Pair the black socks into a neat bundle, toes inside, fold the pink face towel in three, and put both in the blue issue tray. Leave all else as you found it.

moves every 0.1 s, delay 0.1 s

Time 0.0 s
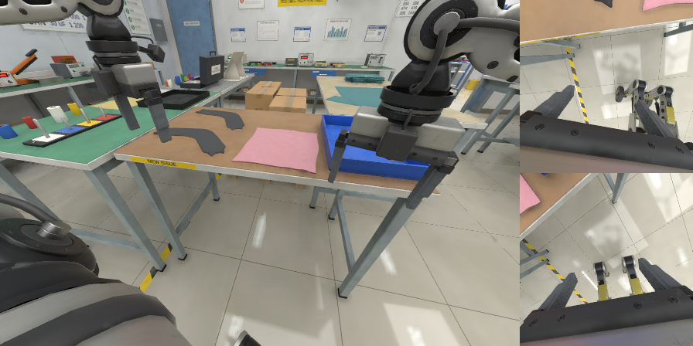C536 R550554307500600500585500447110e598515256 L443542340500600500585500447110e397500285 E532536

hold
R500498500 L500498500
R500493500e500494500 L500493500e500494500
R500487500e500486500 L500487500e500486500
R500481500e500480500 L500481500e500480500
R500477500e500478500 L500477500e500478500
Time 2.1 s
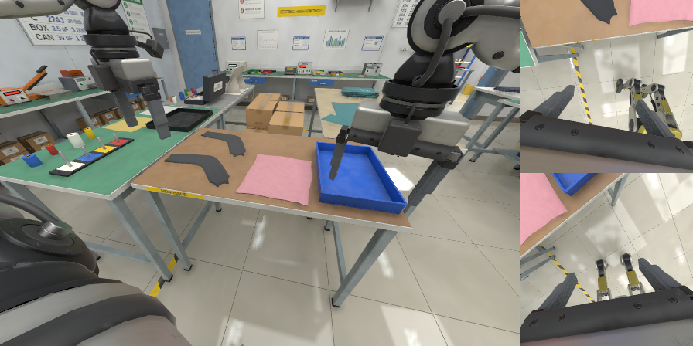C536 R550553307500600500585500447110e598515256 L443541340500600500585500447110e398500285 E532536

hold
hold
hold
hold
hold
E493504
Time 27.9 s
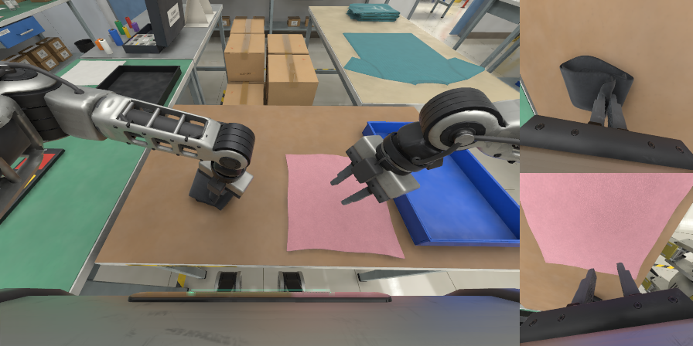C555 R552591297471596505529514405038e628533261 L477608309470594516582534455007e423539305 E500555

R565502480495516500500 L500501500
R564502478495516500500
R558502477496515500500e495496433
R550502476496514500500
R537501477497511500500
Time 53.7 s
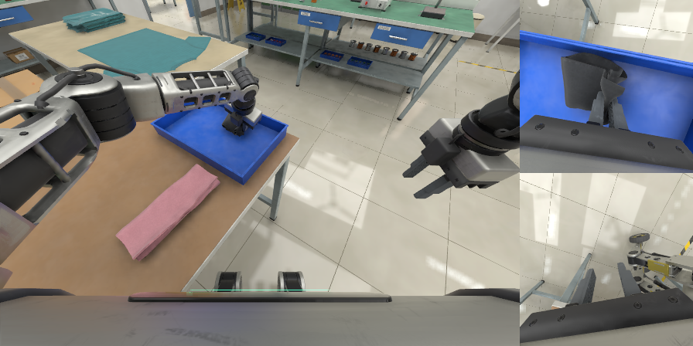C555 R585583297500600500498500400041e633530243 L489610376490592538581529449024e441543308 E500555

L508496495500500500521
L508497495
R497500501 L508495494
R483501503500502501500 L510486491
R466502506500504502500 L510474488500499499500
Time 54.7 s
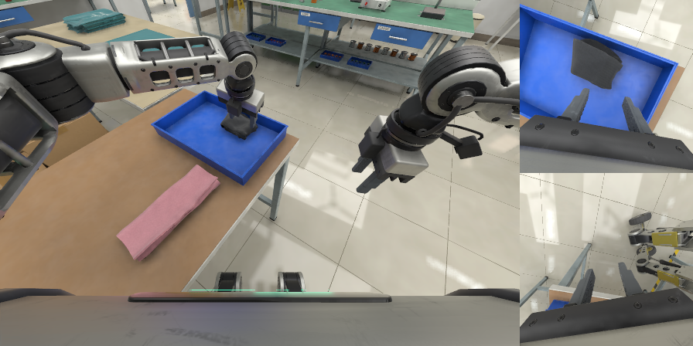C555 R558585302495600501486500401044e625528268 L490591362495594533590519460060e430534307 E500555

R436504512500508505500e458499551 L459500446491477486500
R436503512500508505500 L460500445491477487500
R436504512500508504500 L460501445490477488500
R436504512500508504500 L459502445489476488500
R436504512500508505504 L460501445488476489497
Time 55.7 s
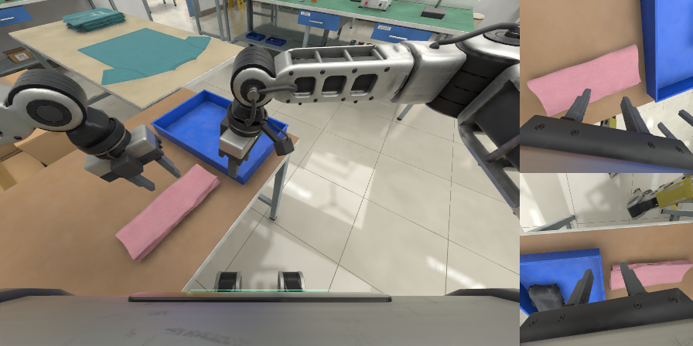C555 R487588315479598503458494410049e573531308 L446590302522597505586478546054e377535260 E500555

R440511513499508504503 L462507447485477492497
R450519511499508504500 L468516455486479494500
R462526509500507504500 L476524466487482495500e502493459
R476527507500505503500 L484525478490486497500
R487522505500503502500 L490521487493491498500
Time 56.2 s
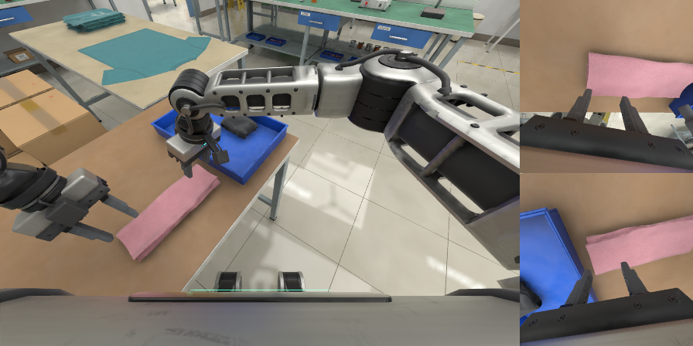C555 R461596320474596504447489416052e547537308 L430596280534594492562484577051e374528226 E500555

R495512503 L495512493
L498504498499499500500
hold
hold
L500511500500501500500
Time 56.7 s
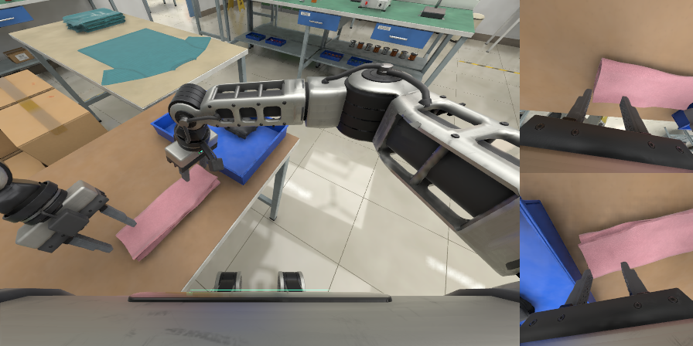C555 R458602321472596505445488417052e544541307 L427602277536593490555488583051e374527223 E500555

L500521500500502500500
L500525500
L500522500
L500516500
L500509501500500500494
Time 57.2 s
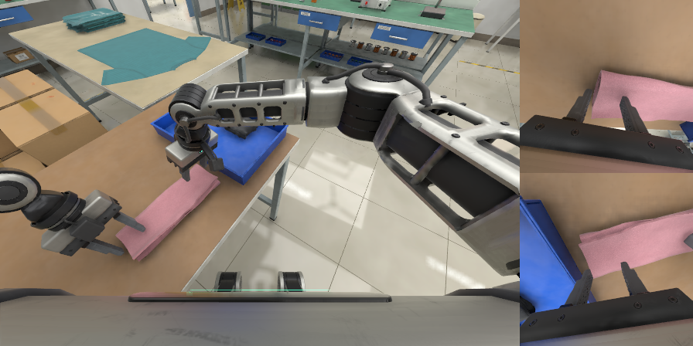C555 R458602321472596505445488417052e544541307 L427612277536593489556488582051e373529228 E500555

L502504502
L503503503499500500490
L503503505499500500490
L503503505499500501490
L504504505500500501490
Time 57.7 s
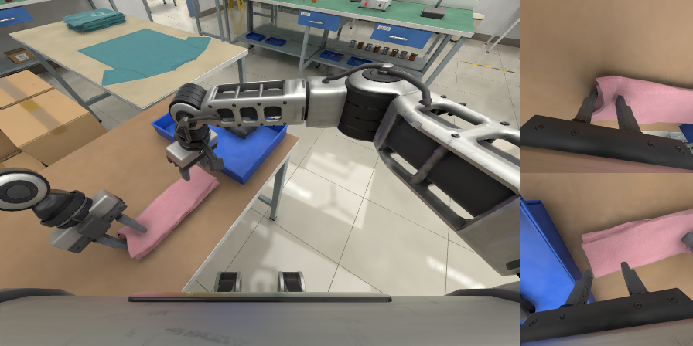C555 R458602321472596505445488417052e544541307 L429613279537592489556487582026e373530231 E500555

L504504504500500501490
L504505505500500500490
L503505504499500500491
L502502502499500500491
L499500499499500501493
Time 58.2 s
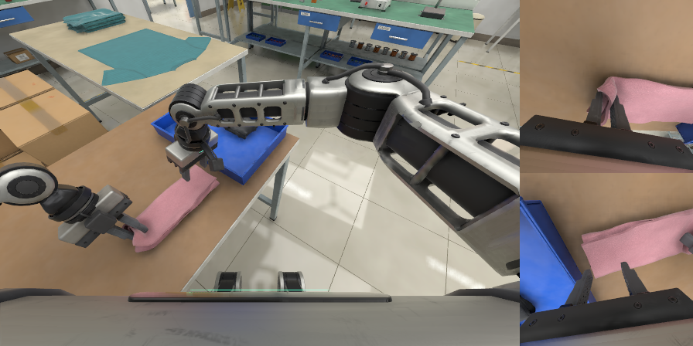C555 R458602321472596505445488417052e544541307 L430613281536593489556487582014e373531234 E500555

L496499495499500501493
R500501500 L494499491499500500493
R501510498500501500500 L493500489499500500494
R502521497500502500500 L494501491500500500494
R501525498500502500500 L497501495
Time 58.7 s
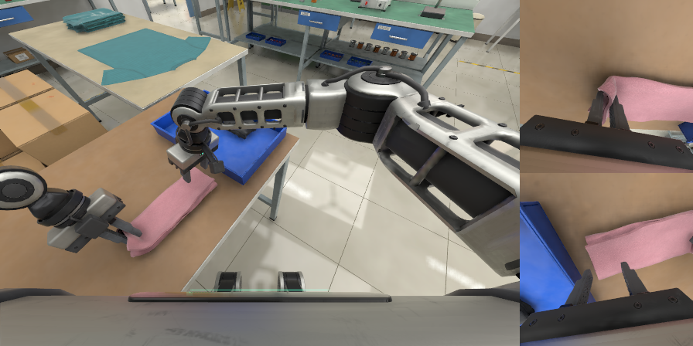C555 R458605320472596505444488418052e544542307 L428612278536593489556488582012e373529230 E500555

R501522499 L498501497
R500516499
R500510499500500500493 L500501499499500501500
R498505498 L500501499
R498504497500500500488
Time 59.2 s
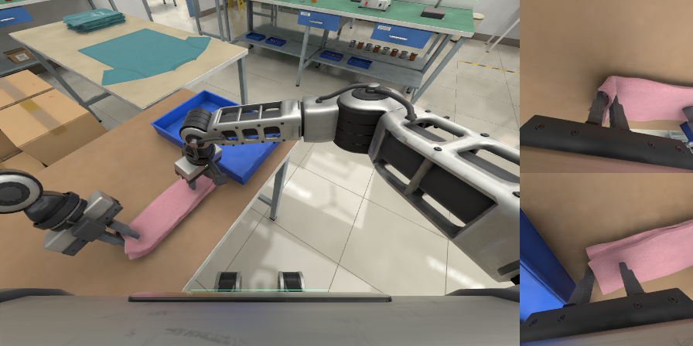C555 R458613319472596505443488419045e544547306 L427612277536593489556488582012e373529228 E500555

R497504495
R498504496500500499490
R497505494500500499490
R498505496501500499490
R497506494500500499490
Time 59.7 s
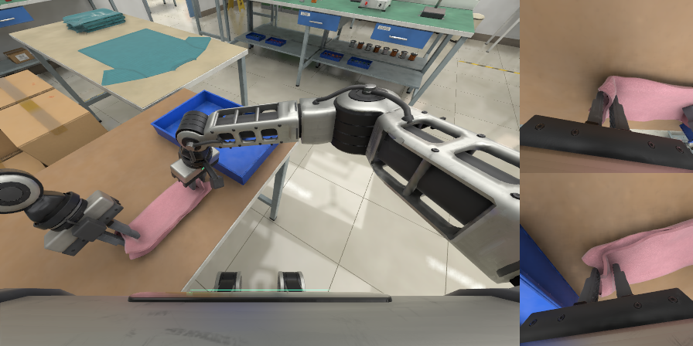C555 R456613317471596505443487419018e542547305 L427612277536593489556488582012e373529229 E500555

R497506495500500499491
R498505496500500499491 L499500499
R499502497500500499493 L499497499
R500488498500500499493 L499485500
R500472498500500499493 L500472500
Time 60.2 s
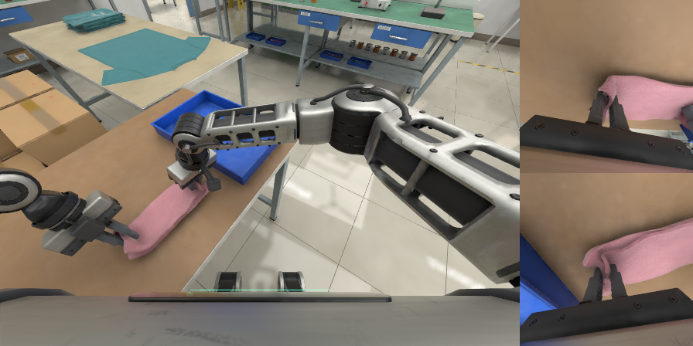C555 R455612316471596505443487419014e542547305 L427611277536593489556488582011e373529228 E500555

R500459500 L500461500
R500454500 L500458500
R500461500 L500465499
R500472500 L501475499e501502492
R500485501 L500487500
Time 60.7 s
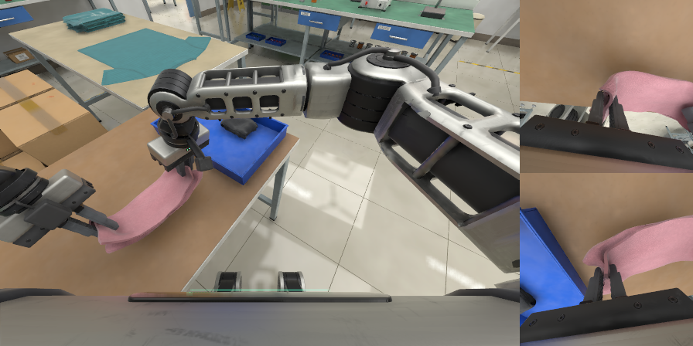C555 R455594315472596505443488419013e543537307 L427593277535593489556488582011e374526221 E500555

hold
R500500500 L500500500
hold
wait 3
R508497507498507499500 L499497515504507500500
R516494514496515499500 L497494532508514500500
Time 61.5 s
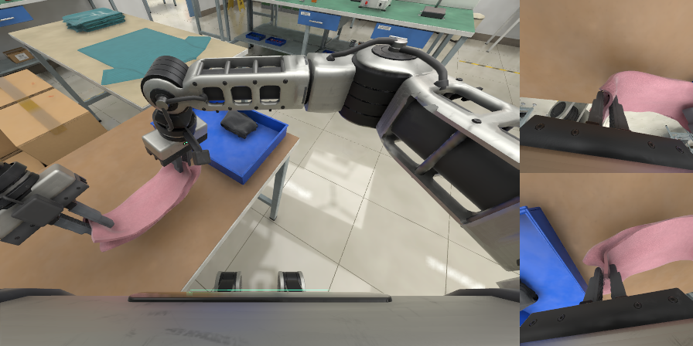C555 R455590315472596505443488419013e543535307 L427590277536593489556488582011e374527220 E500555

R523492521495522499500 L497492547511521500500
R526492522494526498500 L498492555513525500500
R526494523493527498500 L499494560514526500500
R524497522493527498500 L500497561514525501500
R521499520494527498500 L502499561514525502500e507505549
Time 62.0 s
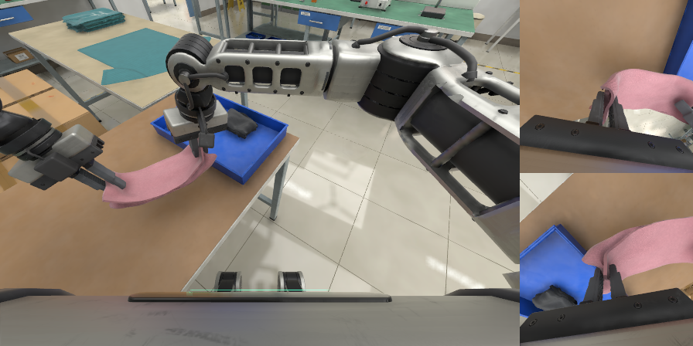C555 R467586325476597506416483448013e551533309 L426586301533594495581474552011e373531241 E500555

R519500519495527498500 L504500560514525502500
R517501518496527498500 L506500561514525503500
R515501517496526498500 L508501560513525503500
R512500516496526498500 L511501560513525503500
R510500517496526498500 L512501560513524504500
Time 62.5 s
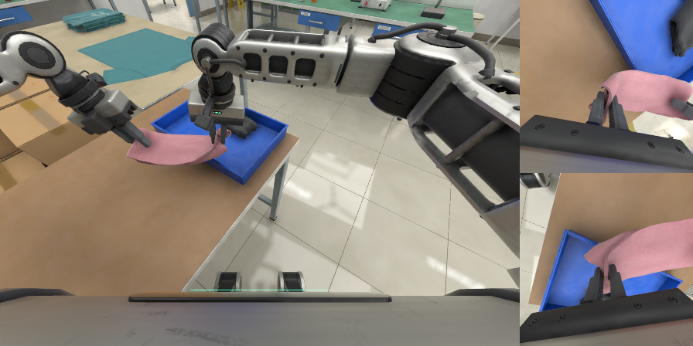C555 R476586335482598507402482495013e555532309 L429586333530595503595470504011e380535267 E500555

R508500517496526498500 L514501559513524505500e531499545
R506501516497525499500 L515501558512524505500
R504508515497523499500 L515508554511522505500
R503518514498520499500 L514518546510519504500
R502529510499514499500 L509528533507513503500
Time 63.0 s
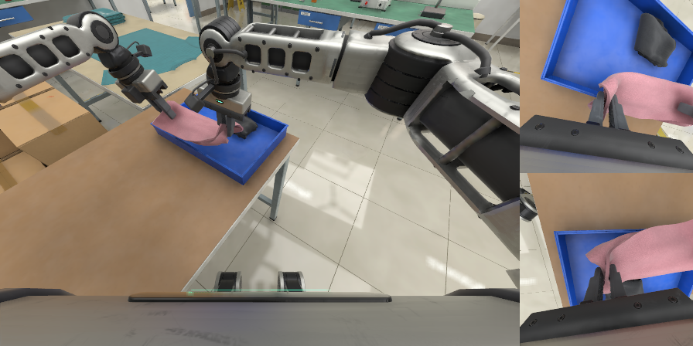C555 R480588344488599507410486541012e552532309 L437587363526596510588480457010e398536290 E500555

R501536505499509499500 L505535520505508502500
R501538503499505499500 L502538511503504502500
R500537501500502500500 L500537507502502501500
R500532500500501500500 L500530505502501501500
R500525500500501500500 L500523503501501501500
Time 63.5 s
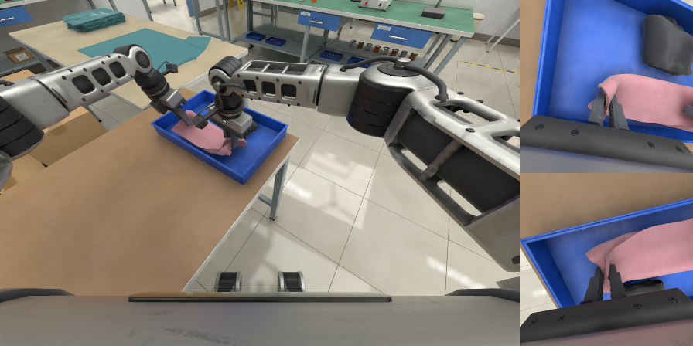C555 R481605347490599507418488555012e548541308 L441605374525596513581487444010e409544297 E500555

R500513500 L500513501
R501505500
hold
hold
R503502497499500500510 L497503502500500500511
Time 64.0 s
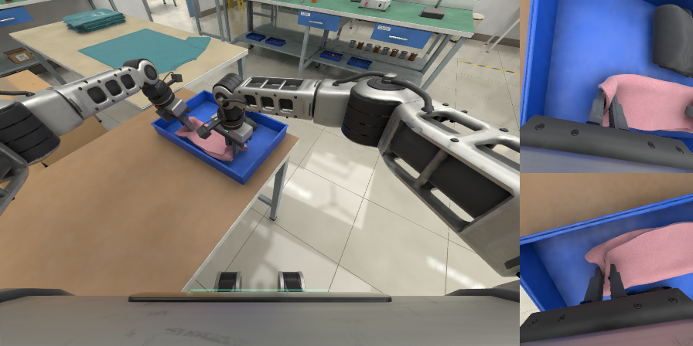C555 R481611348490599507418487556012e548544307 L441611375525596514581488443010e411547298 E500555

R505502496499500500523 L494503504500500500524
R507502495 L493502504
R507501495500499500513 L494500504500500501514
R507501495 L493500505
R507498495 L493498505
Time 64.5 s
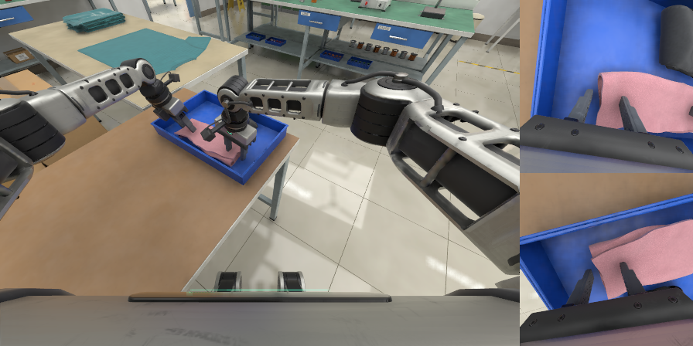C555 R484612345489599507418487556049e552544307 L438611377524596514581488443048e412547299 E500555

R510488492 L489487506
R513474489 L488473506
R509455489500500499500 L492455502500500501500e492475501
R503442487499500498500 L496443492498500503500
R500441475498500498500 L499443475497500504500
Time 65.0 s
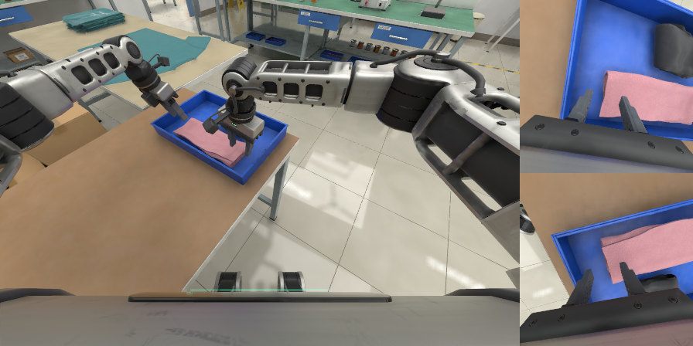C555 R489598340490599507418488556049e560538308 L433597378523596514581489443048e412541299 E500555

R500449462498500498500 L500451461496500506500
R500460456498500497500 L500461455496500506500
R500469458498500497500 L500470457497500505500
R499479466 L499480466497500503500
R500486476499500499500 L500486476498500502500e488491488
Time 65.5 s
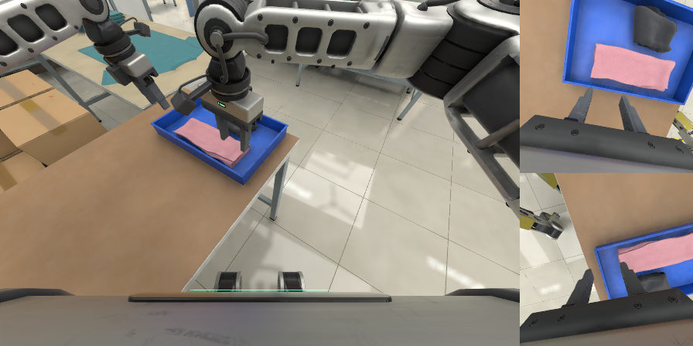C555 R489575321494600505418493557049e563525309 L433575359514599509582494443048e397530290 E500555

R500493488 L501493488
R500498496
L500501500
hold
hold
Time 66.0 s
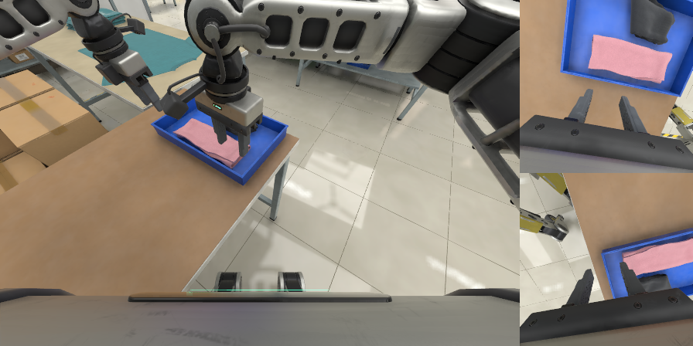C555 R489573316495600504418493557049e563523308 L433573354512599508582494443048e394529286 E500555

hold
hold
hold
hold
hold
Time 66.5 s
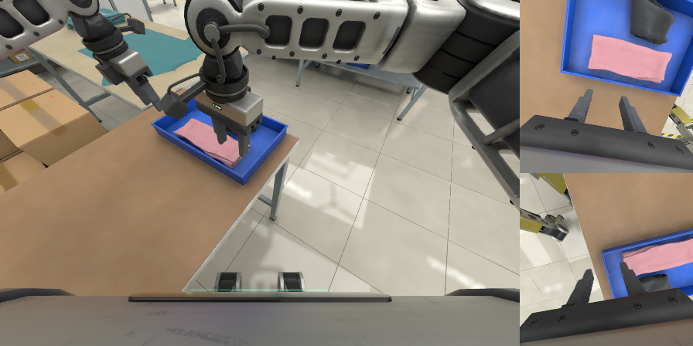C555 R489573316495600504418493557049e563523308 L433573354513599508582494443048e394529286 E500555

hold
hold
hold
hold
hold
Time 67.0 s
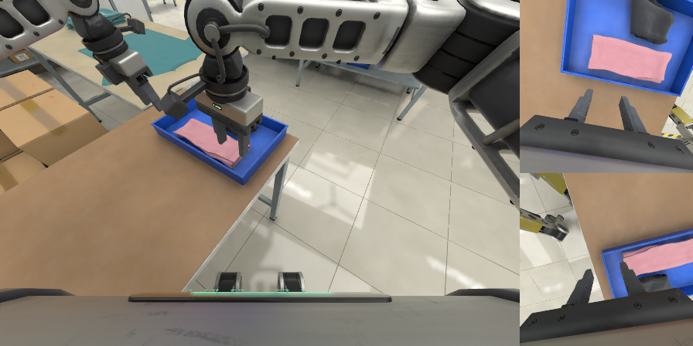C555 R489573316495600504418493557049e563523308 L433573354513599508582494443048e394529286 E500555

done
